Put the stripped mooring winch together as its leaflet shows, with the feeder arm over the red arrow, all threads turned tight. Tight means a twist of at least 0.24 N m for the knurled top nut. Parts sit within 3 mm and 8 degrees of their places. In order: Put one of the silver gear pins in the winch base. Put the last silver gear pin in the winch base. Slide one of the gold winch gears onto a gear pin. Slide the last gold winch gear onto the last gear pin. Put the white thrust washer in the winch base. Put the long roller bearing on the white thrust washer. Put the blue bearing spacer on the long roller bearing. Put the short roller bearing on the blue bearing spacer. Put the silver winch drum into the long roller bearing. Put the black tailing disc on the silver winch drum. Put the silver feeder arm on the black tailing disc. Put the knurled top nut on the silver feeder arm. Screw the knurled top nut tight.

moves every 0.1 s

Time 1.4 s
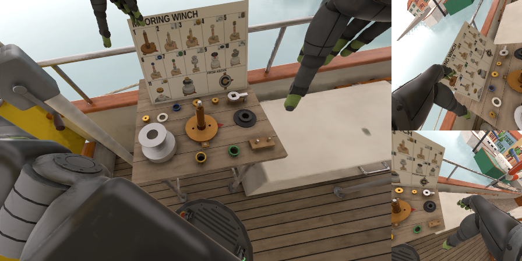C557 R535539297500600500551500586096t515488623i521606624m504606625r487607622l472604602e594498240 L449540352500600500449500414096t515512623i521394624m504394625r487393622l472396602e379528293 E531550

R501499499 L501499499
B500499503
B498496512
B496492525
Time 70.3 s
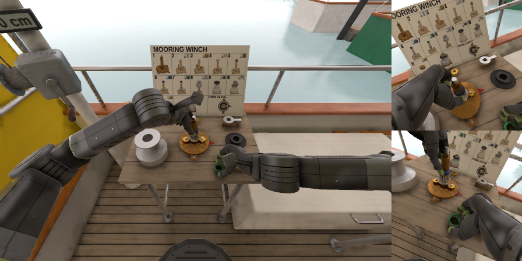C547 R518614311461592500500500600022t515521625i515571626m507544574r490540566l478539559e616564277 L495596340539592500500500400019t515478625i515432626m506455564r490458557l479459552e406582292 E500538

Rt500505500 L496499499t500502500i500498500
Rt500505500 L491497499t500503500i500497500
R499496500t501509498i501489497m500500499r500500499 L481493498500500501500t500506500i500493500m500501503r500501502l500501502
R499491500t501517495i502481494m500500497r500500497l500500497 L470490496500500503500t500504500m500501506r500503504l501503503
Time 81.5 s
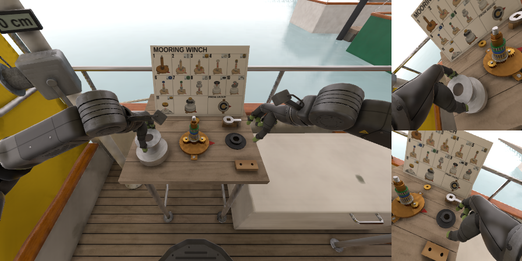C547 R546590333466594500499500600041t515509626i517586627m506545588r490540566l479539560e627550261 L457595328500600500500500400078t515499625i524405627m506406625r490457556l478459551e385572281 E500538

Rt500478498i506520498m501557538
Ri504512497m502546516
Rm501525502
hold
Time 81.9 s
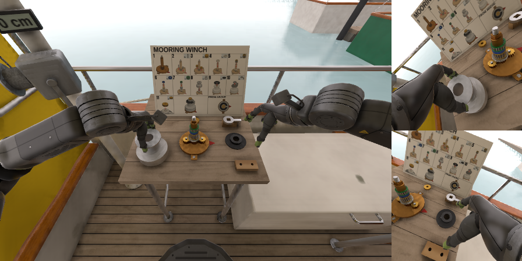C547 R546590333466594500499500600096t515488623i523603625m506602626r490540566l479539560e627550261 L457595328500600500500500400078t515499625i524405627m506406625r490457556l478459551e385572281 E500538

Ri501503499
hold
Rt500510502i501497500m500494500 L500495500
R499498499t500516501i500490500m500489500 L500489500
Rt500515501i500491500m500488500 L505477501
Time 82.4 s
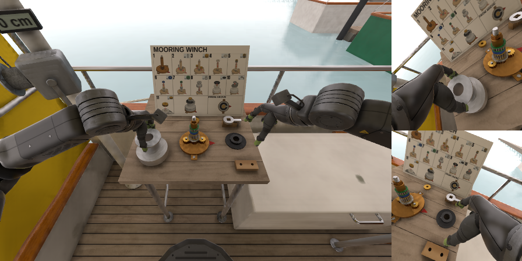C547 R546590333466594500499500600093t515493624i524599626m506602625r490540566l479539560e627550261 L457594328500600500500500400078t515498625i524405627m506406625r490457556l478459551e386571281 E500538

Rt500510500i500494499m500488500 L512462502e515479519
Ri500493499m500488500 L519450504t501455493m500527495e518463523
Rt500505500i500491500m500494500 L524447506e519449522
Rt500505500i500497500m500495500 L525447506e519441517
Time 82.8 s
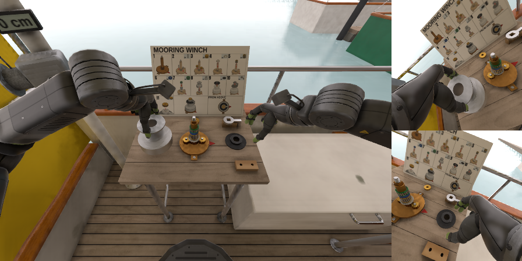C547 R546590333466594500499500600064t515507625i523587626m506586625r490540566l479539560e627550261 L464576330500600500500500400078t515498625i524405627m506406625r490457556l478459551e392558290 E500538

Ri500496500m500497500 L525448506e521440512
R500498499t500503500i500499500 L527450507e524443508
Rt501513499i500492500m500493499r500501498l500501498 L533455509e532456510
Rt500501500i500500499m500499500r500501500l500501500 L540465511e541470514
